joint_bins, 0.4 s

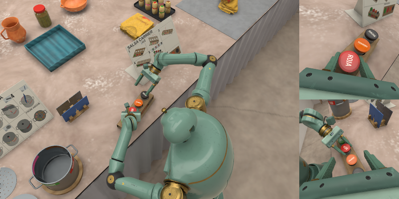R joints 90 98 -57 125 148 -68 161, 464 -307 185, 38 67 -64, 87 -50 0, 85. L joints 87 2 -75 98 -145 68 1, 497 -210 66, 22 -73 -64, -96 -29 0, 53. Torso joints 147. Base. Camera 178 468 1374, 16 -51 -85, -95 -30 0

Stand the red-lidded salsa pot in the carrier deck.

128 128 128 128 128 128 128 196 126 128 127 127 127 126 128 157 128 128 128 128
